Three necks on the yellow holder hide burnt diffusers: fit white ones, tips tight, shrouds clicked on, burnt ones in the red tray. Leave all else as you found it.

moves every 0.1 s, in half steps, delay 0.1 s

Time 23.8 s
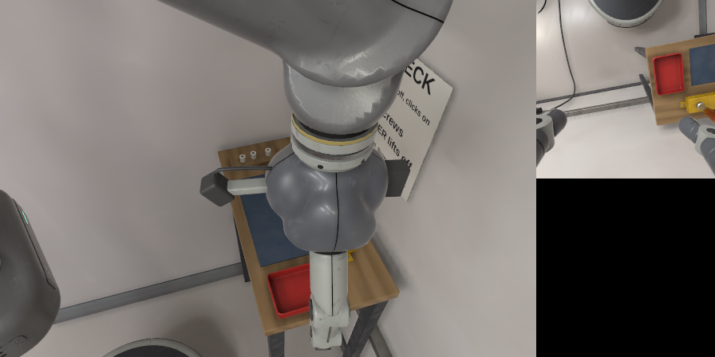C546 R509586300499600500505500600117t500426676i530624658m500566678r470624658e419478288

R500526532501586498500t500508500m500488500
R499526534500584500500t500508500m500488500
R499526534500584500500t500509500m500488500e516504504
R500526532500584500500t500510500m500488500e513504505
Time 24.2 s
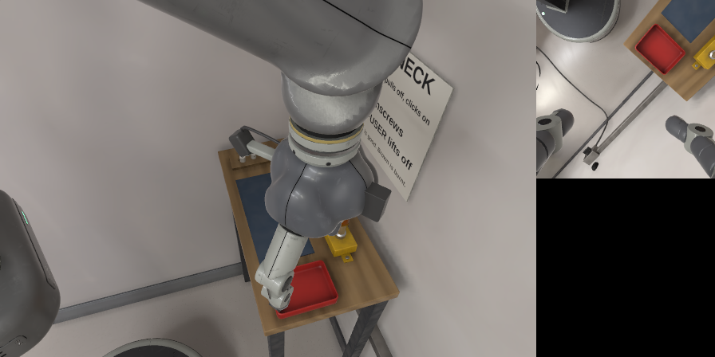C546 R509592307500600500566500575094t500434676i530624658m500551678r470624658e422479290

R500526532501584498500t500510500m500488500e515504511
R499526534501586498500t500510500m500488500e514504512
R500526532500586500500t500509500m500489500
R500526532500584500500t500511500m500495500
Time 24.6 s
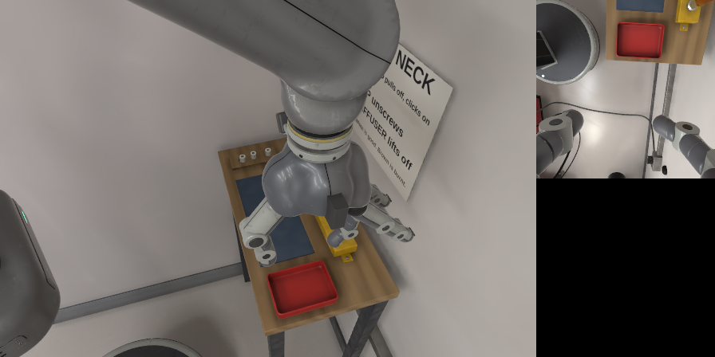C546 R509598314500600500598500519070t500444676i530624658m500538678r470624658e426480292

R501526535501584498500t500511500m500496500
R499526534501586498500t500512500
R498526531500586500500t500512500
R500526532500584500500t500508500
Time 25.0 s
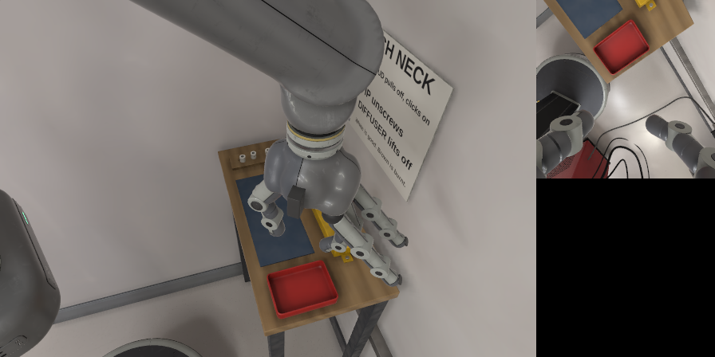C546 R509604322500600500589500454052t500456676i530624658m500531678r470624658e430482296

R502526533500584500500t500506498i500499500m500489497r500499500
R499526534500586500500t500504499i500501499m500499500r500501499e515508518
R499526534499586497500t500507498i500501499m500493498r500501499e514508520
R500526532499584497500t500514497i500499500m500485495r500499500
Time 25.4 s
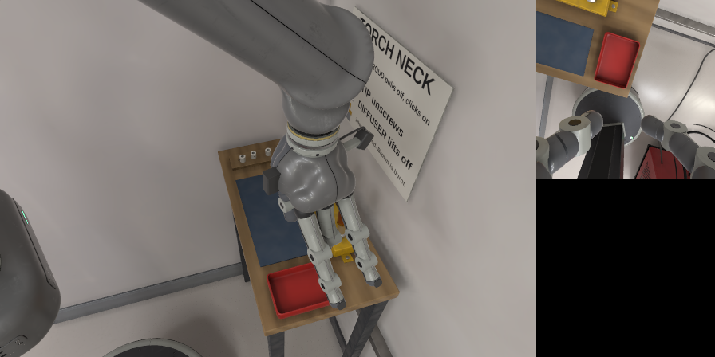C546 R509609328499600500549501413039t500464676i530622659m500526677r470622659e434483301

R500526532500584500500t500501500i500503497m500501500r500503497
R501524531500580500500t500499501i500505496m500508502r500505496
R500522528501572498500i500508493r500508493
R499516522501558498500i500505496r500505496
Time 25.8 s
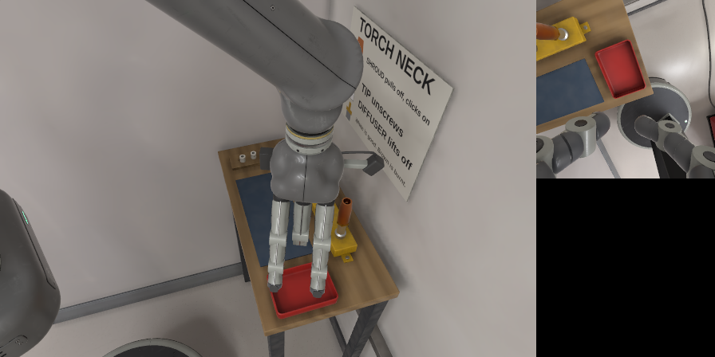C546 R509616336499600500479500402030t500470675i530620661m500523676r470620661e438486307

R498510515500540500500
R501506507498522499500
R501504503
hold
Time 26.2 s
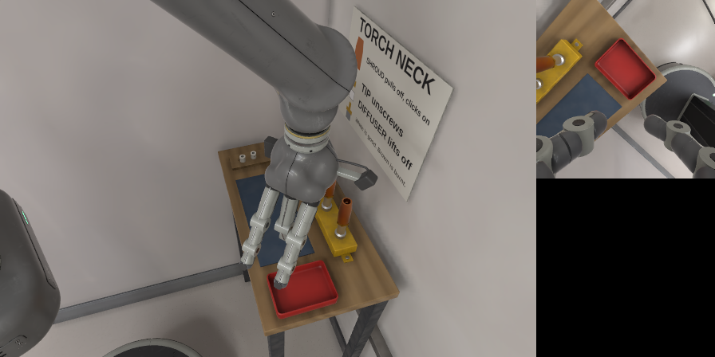C546 R509618340500600500448500415038t500468675i530624657m500530678r470624657e438487311

hold
B501500501
B509500504
B524500511
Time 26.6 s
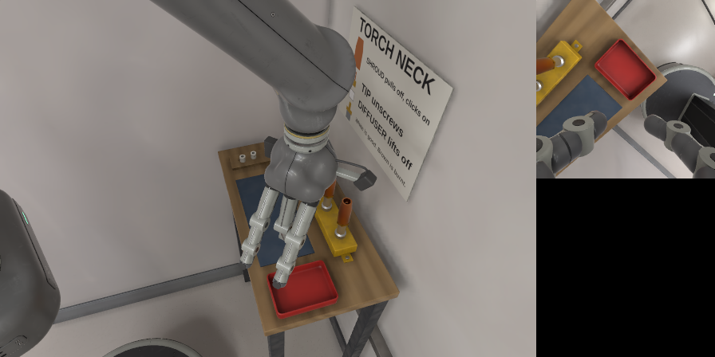C546 R509619340500600499448500415038t500468676i530625657m500530678r470625657e439487312

R504502505 B539501518
B546501521
B545501520
B536501516
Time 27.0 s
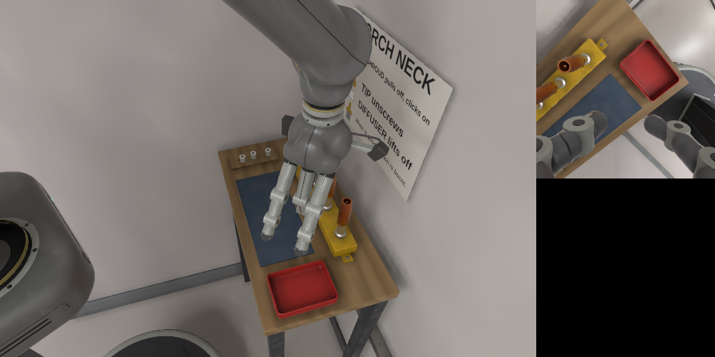C546 R518619357500600500452500412039t500468676i530625657m500530678r470625657e449487324

B522500510
hold
hold
hold
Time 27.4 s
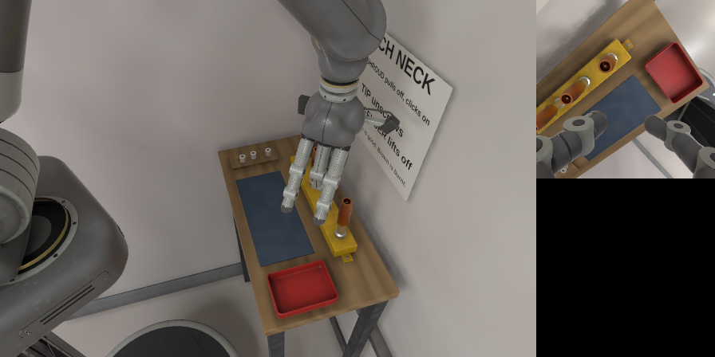C546 R524619368500600499455499411039t500468676i530625657m500530678r470625657e455487334

hold
hold
hold
hold
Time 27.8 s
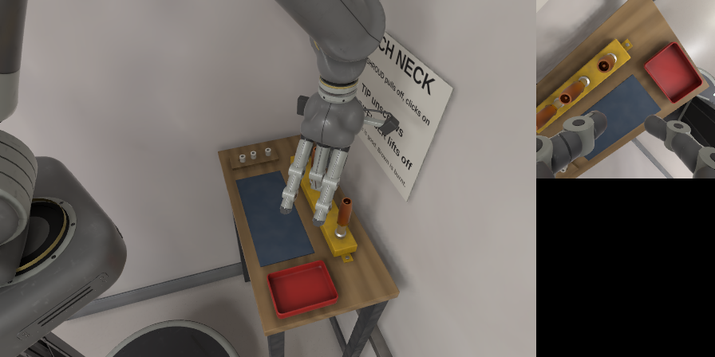C546 R524619368500600499455499411039t500468676i530625657m500530678r470625657e455487333

R520502505500512500500
R544510511500524500500
R560534516500532500500
R565560516500536500500
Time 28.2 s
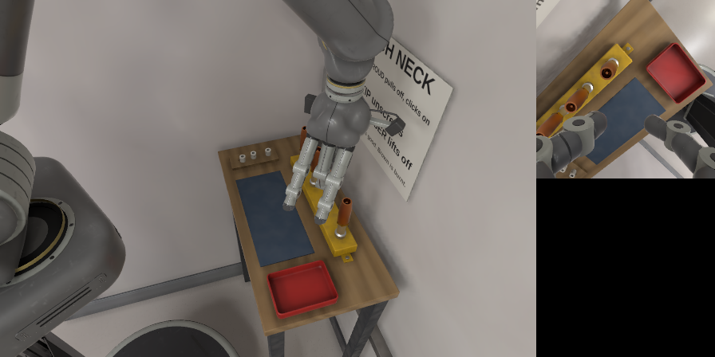C546 R528619369500600499447500415039t500468676i530625657m500530678r470625657e459489335

R544588511500526500500
R517608503
R503610499e551550515
R499598497e544548511
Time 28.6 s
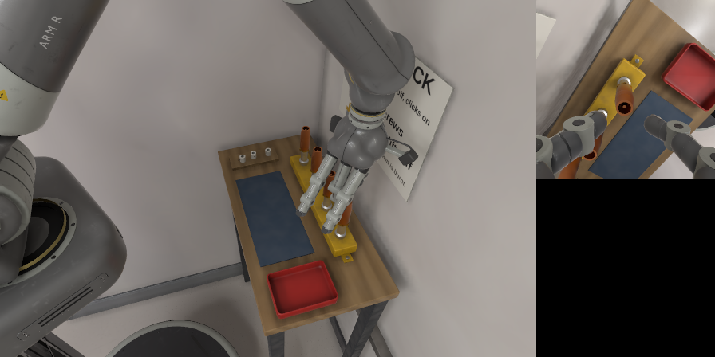C546 R538638371499600499432498426039t500468676i530625657m500530678r470625657e472501342

R498576499e531538511
R497550501t500503500m500496500e518526508
R497522501t500511500m500489500e508510502
R498506499501498498500m500489500
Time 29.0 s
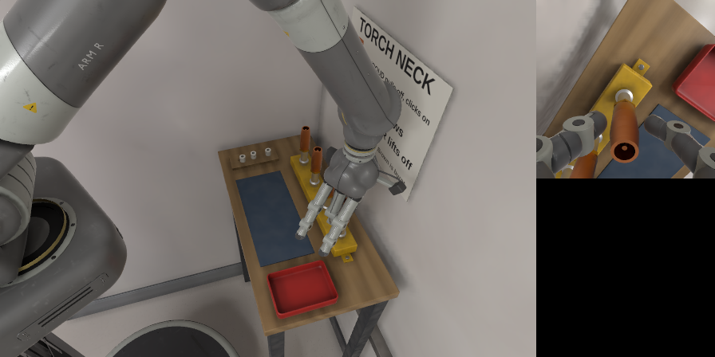C546 R538655371499600499433499426038t500468676i530625657m500530678r470625657e480510345

Rt500502500m500497499
Rt500509497i500496503m500487495r500496503
Rt500518492i500493506m500472487r500493506
R500500500t500526488i500493506m500463481r500493506
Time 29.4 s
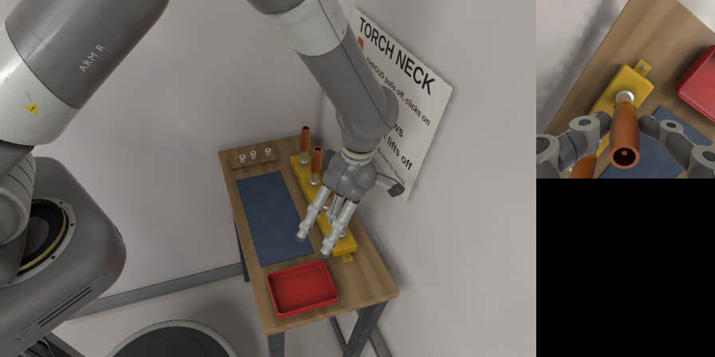C546 R538655371500600500433500425025t500474676i530624658m500522677r470624658e480510344

Rt500525489i500492506m500465482r500492506
R500498500500502500500t500527489i500492506m500463482r500492506
Rt500526489i500492506r500492506
Ri500492505r500492505
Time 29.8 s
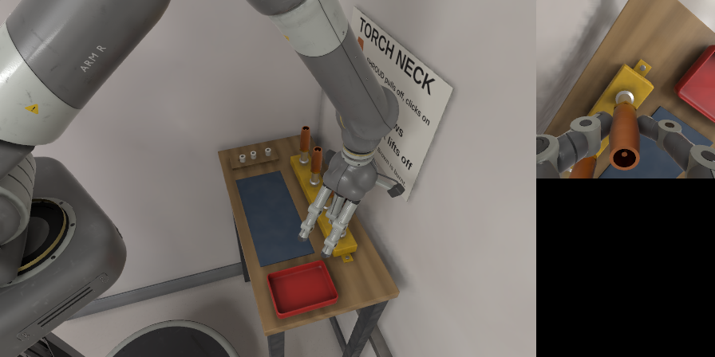C546 R538656371500600500433500426021t500476675i530614665m500520677r470614665e480510344

Ri500492505m500463481r500492505
Ri500492505r500492505
Ri500492504r500492504
hold
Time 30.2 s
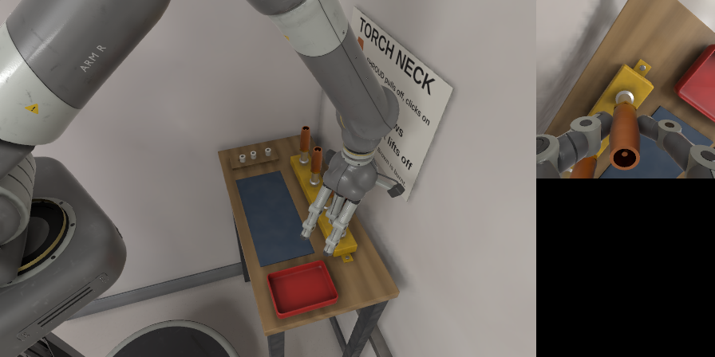C546 R538656371500600500433499426021t500476675i530605671m500520677r470605671e480510345

hold
Ri500495502r500495502
hold
hold
R498496499
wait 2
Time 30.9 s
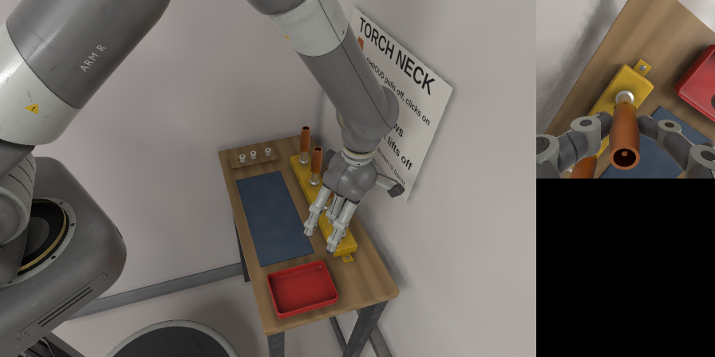C546 R538656371500600500433499426021t500476675i530595676m500520677r470595676e480510345

R498494499
R498490499
R500488500
R500484500
R498490499
R500490500
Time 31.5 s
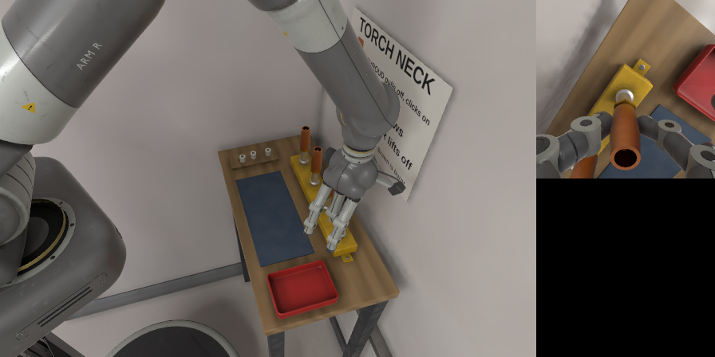C546 R538654371500600500433500426021t500476675i530595676m500520677r470595676e480509344

R500472500
R500454500
R498452499
R500462500
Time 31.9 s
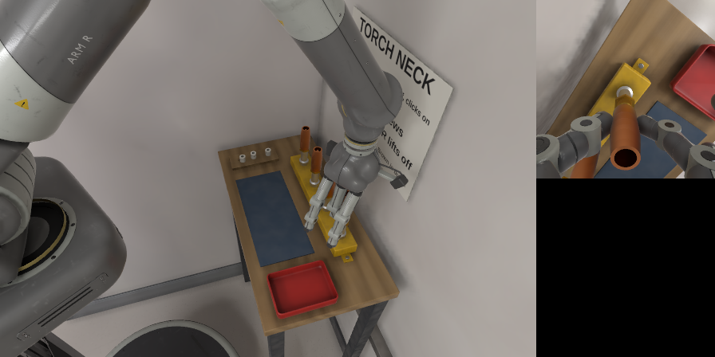C546 R538649371500600500433500426021t500476675i530595676m500520677r470595676e477506343

R502480501
R500494500
hold
hold
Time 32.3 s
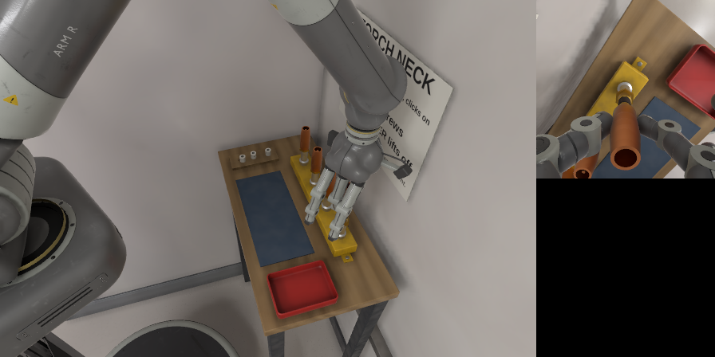C546 R538643371500600500433500426021t500476675i530595676m500520677r470595676e474503343

hold
hold
R500500500
hold
R500500500
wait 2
R500480500
R499460502
R493438501
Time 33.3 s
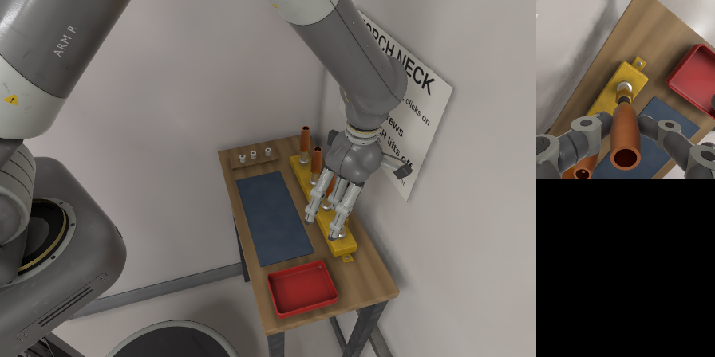C546 R538642371500600500433500426021t500476675i530595676m500520677r470595676e474502342

R481434496e461462483
R458482490e471472486
R433542485e488488498
R423570486e496500507
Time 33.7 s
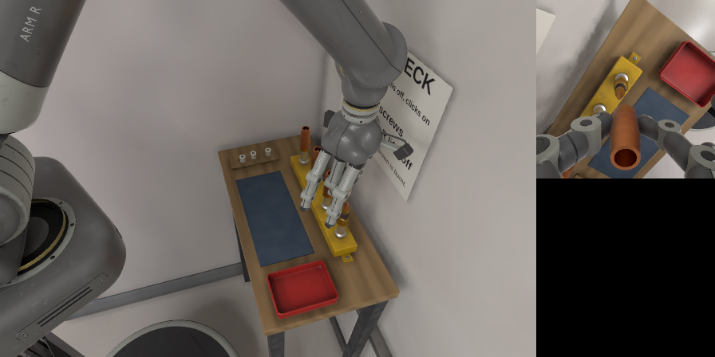C546 R533632370500600500433500426021t500476675i530595676m500520677r470595676e467496340

R421572485e501504510
R420572482e505508512
R422572483
R424572484e506518533
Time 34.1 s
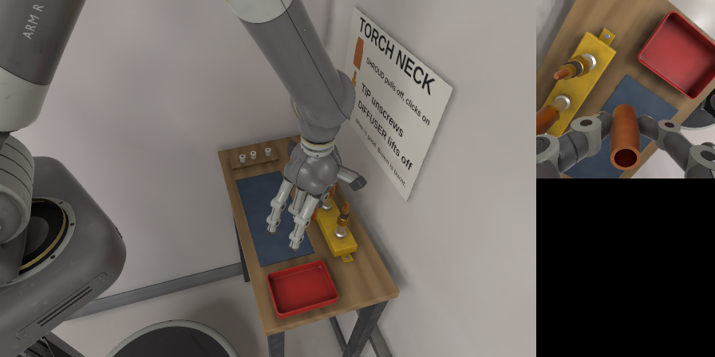C546 R515648366500600500433500426021t500476675i530595676m500520677r470595676e467496342

R423572486e507522545
R426570485e512530544
R435568484e520536537
R462562490e529540526
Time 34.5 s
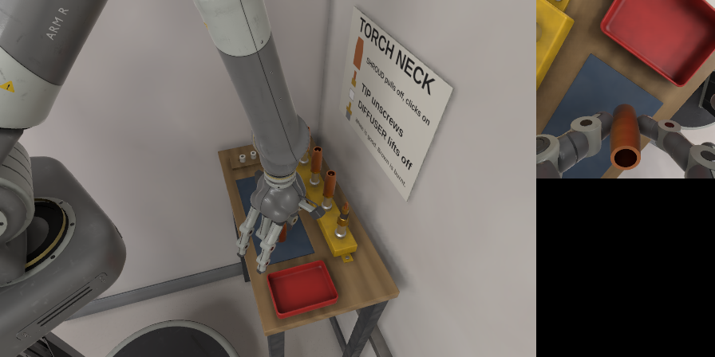C546 R501662363500600500433500426021t500476675i530595676m500520677r470595676e469502350

R486552497e532540516
R497538498e524532511
R500522500e515520506
R500508500e505508503
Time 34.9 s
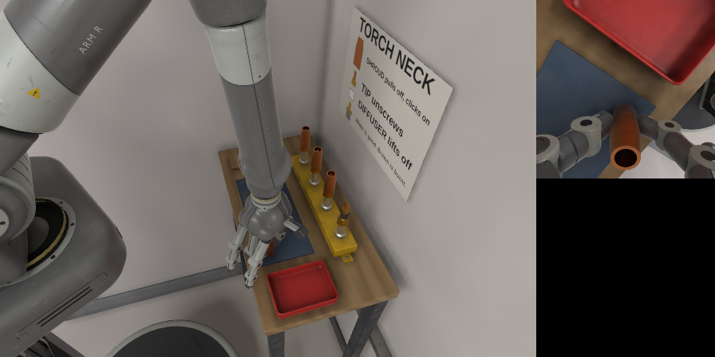C546 R493676362500600500433500426021t500476675i530595676m500520677r470595676e475510355

R500502500e500502500
hold
hold
Rt500520492m500472487
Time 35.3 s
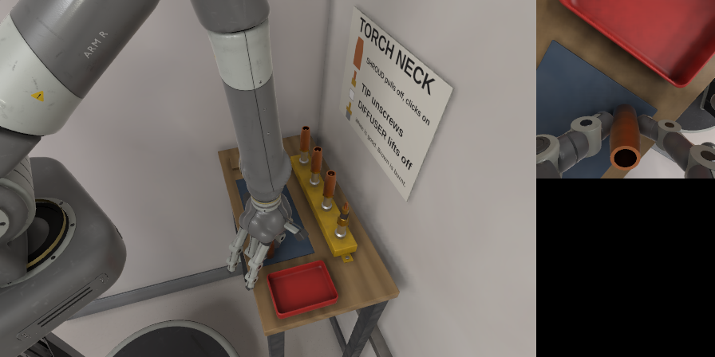C546 R494677362500600500433500426021t500476675i530595676m500520677r470595676e476511355

R500500500500498500500t500507498m500490497
Rt500499500m500501500
R500496500500502500500t500498500m500502500
R500478500t500497500m500502500
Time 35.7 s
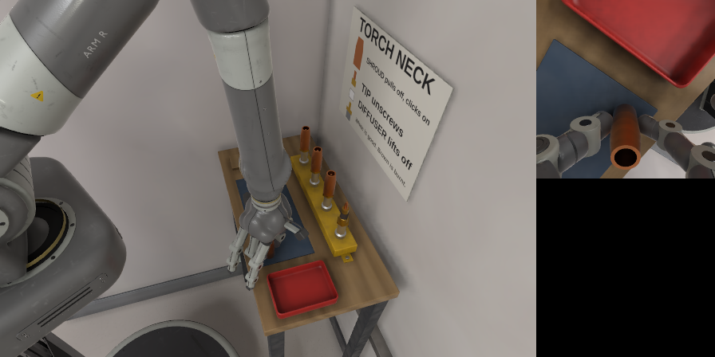C546 R494677362500600500433500425023t500475675i530595676m500521677r470595676e476511355

R500456500t500496500m500503500
R498426499t500494500i500514493m500506500r500514493
R499404502t500496500i500520489r500520489e430426474
R508392507t500497500i500522486m500505500r500522486e421426469
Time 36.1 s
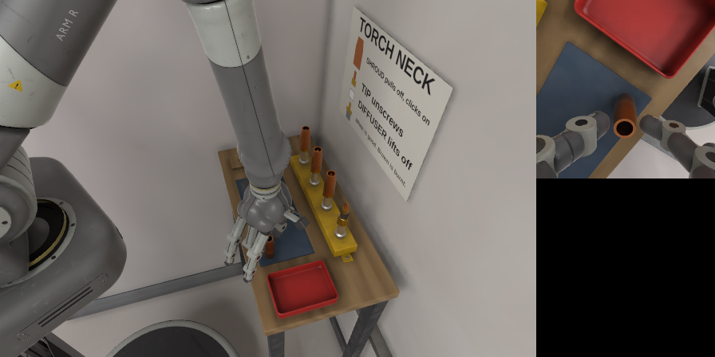C546 R494668362500600500432500426031t500471675i530597675m500525677r470597675e469503353

R519390515i500515489r500515489e422436472
R540402532i500511491r500511491e440458484
R560418548i500507494r500507494e467480497
R572428559e487494506
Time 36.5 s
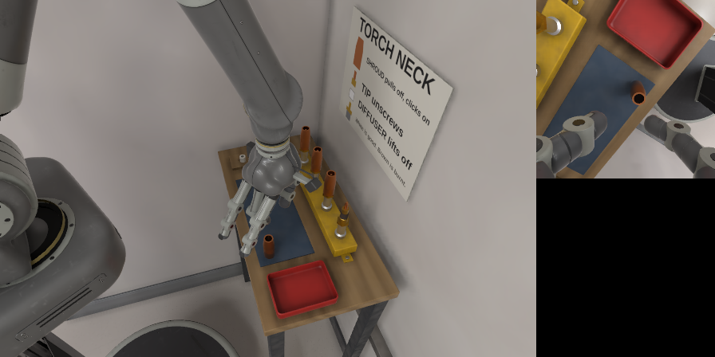C546 R500642367500600500432500426039t500468675i530621660m500530678r470621660e453489347

R576432561i500502498r500502498e499502511
R576434561e506508513
R576434561i500501499r500501499
R577436562
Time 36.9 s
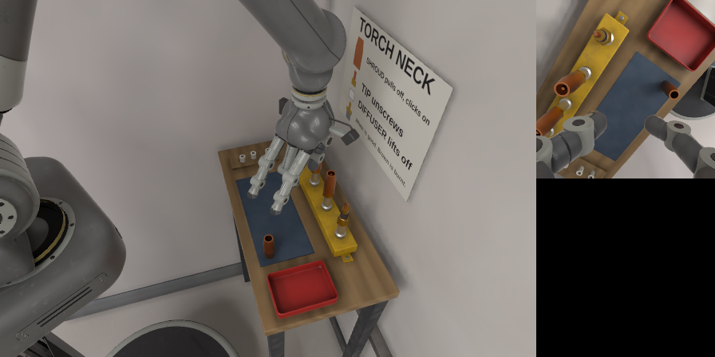C546 R516627380500600500432500426039t500468675i530624657m500530678r470624657e452489349

R575448559
R558504547
R540564532
R521602516
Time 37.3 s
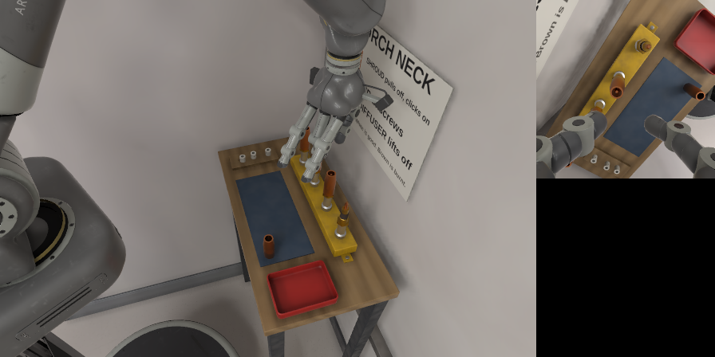C546 R529620390499600499432499426039t500468675i530624657m500530678r470624657e457495354

R507614504e548552525
R498612499e544550520
R499602497e539550520
R498580499e528540516
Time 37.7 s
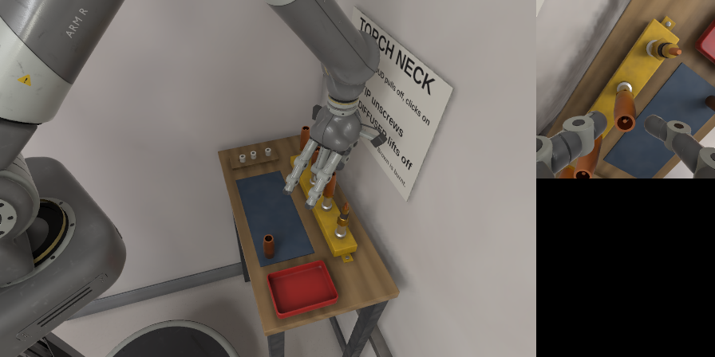C546 R532646392499600499432499426039t500468675i530624657m500530678r470624657e468507361

R498552499t500503500m500497500e517526510
R498524499t500511500m500489500e510512503
R498506499501498498500
Rt500504500m500497500
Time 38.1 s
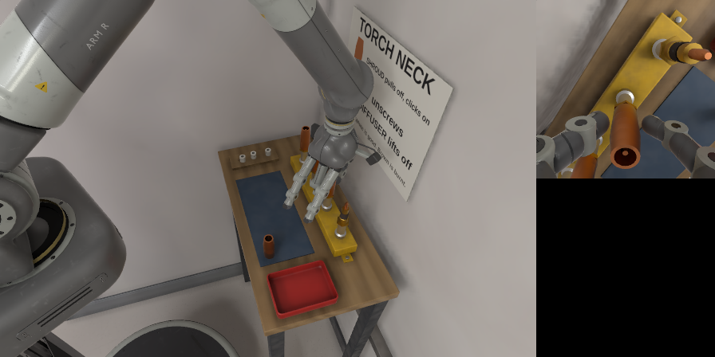C546 R532655392500600499432499426034t500471675i530624657m500527678r470624657e472513363

Rt500506498i500498502m500491497r500498502
Rt500516493i500496504m500476489r500496504
Rt500526488i500493506m500463481r500493506
R500500500i500492506r500492506
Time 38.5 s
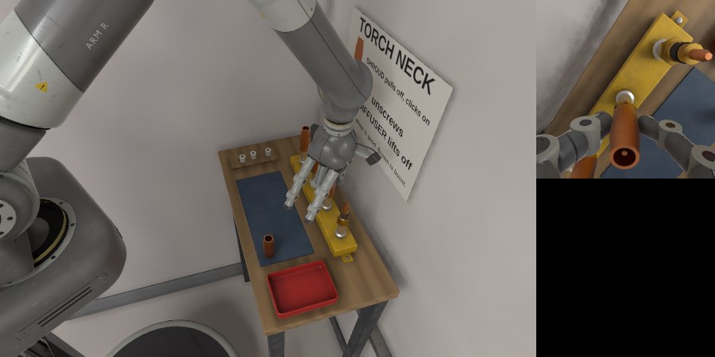C546 R532656392500600500433500426022t500475675i530622659m500521677r470622659e472513363

Rt500526489i500492506m500463482r500492506
R498498499500502500500i500492506r500492506
Ri500492505r500492505
Ri500492505r500492505
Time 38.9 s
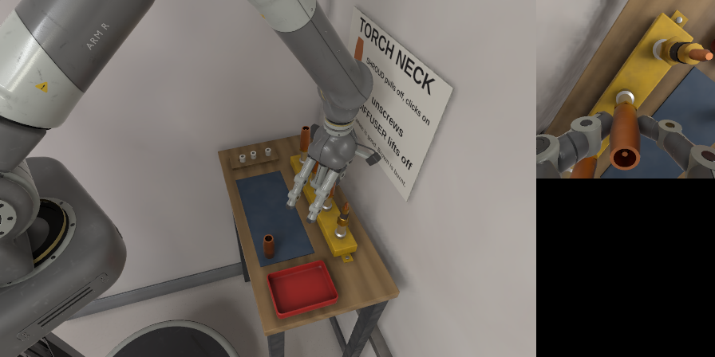C546 R532656392500600500433500426021t500476675i530613666m500520677r470613666e472513363

Ri500492505r500492505
Ri500492505r500492505
Ri500492505r500492505
Ri500491504r500491504
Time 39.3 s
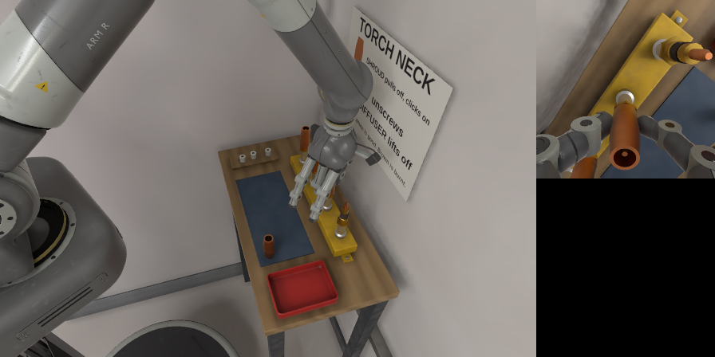C546 R532656392500600500433500426021t500476675i530603672m500520677r470603672e472513363

hold
Ri500495502r500495502
R500496500
R500492500
R500490500
R500488500
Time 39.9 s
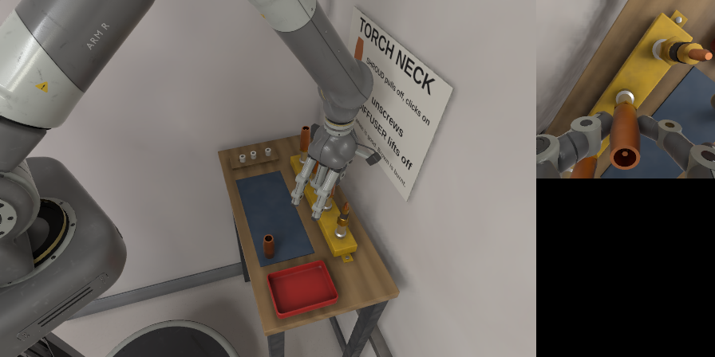C546 R532656392500600499433500426021t500476675i530595676m500520677r470595676e472513363

R500484500
R498484499
R498472499
R500456500
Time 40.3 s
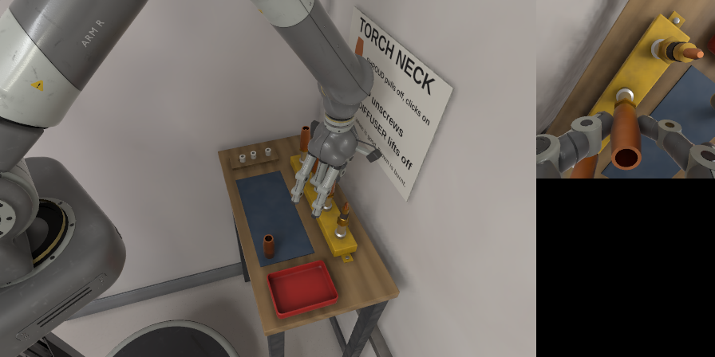C546 R532653392500600500432500426021t500476675i530595676m500520677r470595676e471511363

R500452500
R500462500
R500480500
hold
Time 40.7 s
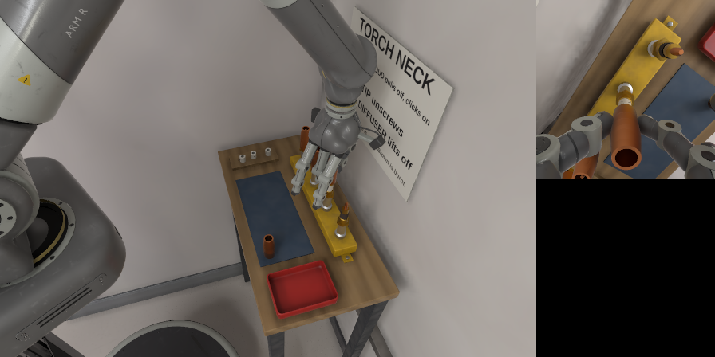C546 R532645392500600500433500426021t500476675i530595676m500520677r470595676e468506361

hold
R500512500
R500524500
R500534500
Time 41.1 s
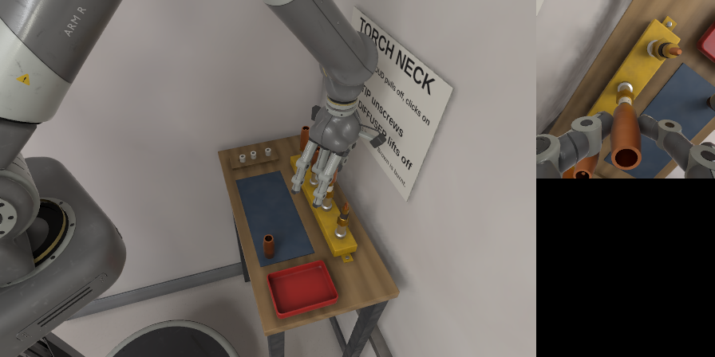C546 R532644392500600500433500426021t500476675i530595676m500520677r470595676e468507361

R500538500
R500538500
R500532500
R500524500
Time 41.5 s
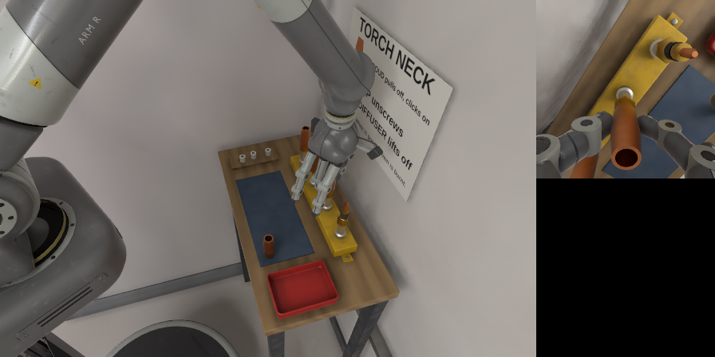C546 R532652392500600500432500426021t500476675i530595676m500520677r470595676e471511363

R500514500
R498512499
R498516499e510510499
R498522499e512512500
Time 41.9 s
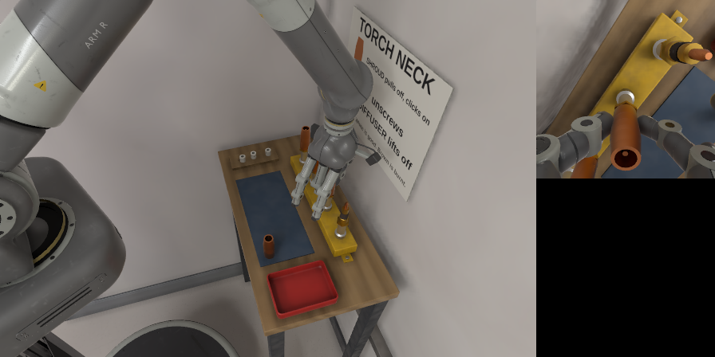C546 R532656392500600500432500426021t500476675i530595676m500520677r470595676e472513364

R498526499e510514503
hold
hold
R497514498
